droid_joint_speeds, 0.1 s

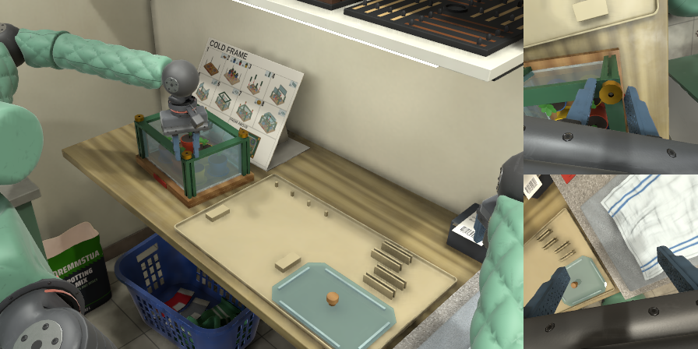R joints 113 80 -86 106 -80 93 -134, 679 -558 308, 31 14 -94, -27 -94 -23, 110. L joints 119 59 -109 125 105 -87 -50, 614 261 156, 0 0 -100, -92 39 0, 37. Torso joints 549. Base. Camera -43 -835 920, 53 64 -55, 77 -64 0

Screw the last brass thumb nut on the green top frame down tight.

[0.00, 0.00, 0.00, 0.00, 0.00, 0.00, 0.00, 0.00, 0.00, 0.00, 0.00, 0.00, 0.00, 0.00, 0.00, 0.58, 0.000, 0.000, 0.000, 0.00]
